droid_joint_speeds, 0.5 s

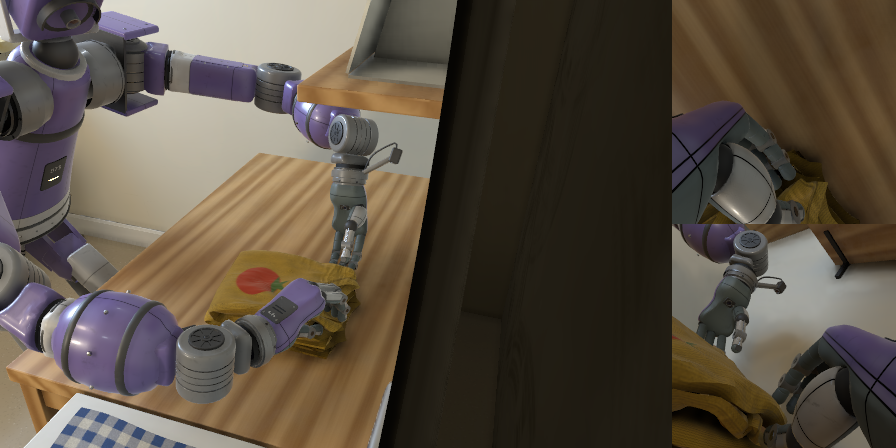R joints 89 32 -51 51 140 -59 -91, 666 -110 67, 25 67 -70, 25 66 71, 20, tips 15 29 124, 21 65 126, 4 64 126, -12 64 121. L joints 114 31 -84 72 97 -68 137, 643 47 71, 17 -87 -47, 5 -47 88, 20, tips 15 -29 124, 21 -65 125, 4 -64 125, -13 -63 122. Torso joints 325. Base. Camera 921 -706 592, -32 81 -49, 92 39 3

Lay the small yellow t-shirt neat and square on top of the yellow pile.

[-0.05, 0.06, 0.04, 0.06, 0.01, 0.05, 0.02, 0.81, 0.000, 0.000, 0.000, 0.000, -0.002, 0.000, 0.000, 0.000, 0.000, 0.000, 0.000, 0.000, 0.00, 0.05, 0.01, 0.02, 0.00, -0.03, -0.05, 0.81, 0.000, 0.000, 0.000, 0.000, 0.000, 0.000, 0.000, 0.000, 0.000, 0.000, 0.000, 0.000, 0.000, 0.000, 0.000, 0.000]
